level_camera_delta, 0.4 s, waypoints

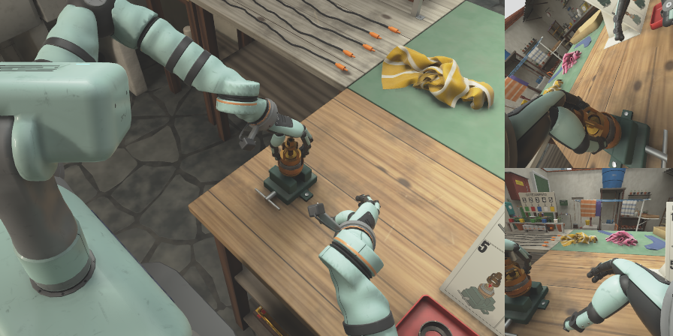R 126 709 461, -34 71 61, 88 0 48, 72, tips 12 -3 104, 18 81 105, 4 81 105. L 36 730 625, 0 100 0, -98 0 -18, 40, tips 12 -13 105, 19 -66 105, 3 -65 106. Base. Camera 839, -5 78 63, 100 6 0

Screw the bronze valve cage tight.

R500500500500502500501t500499500i500500500m500500500 L500500500500455500508t500505500i500495500m500495500 B500500500
